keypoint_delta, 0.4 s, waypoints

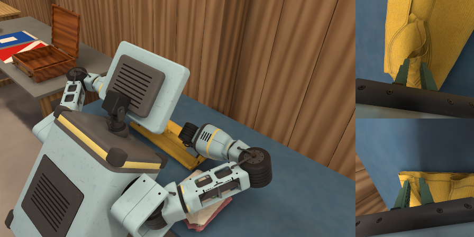R 153 844 936, 41 80 43, -56 60 -57, 20. L -111 833 1117, 35 87 36, -60 50 -62, 24. Base. Camera 872, 2 58 81, 100 -3 0

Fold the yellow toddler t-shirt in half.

R492479492465541462458522455 L487487474468511468473526473
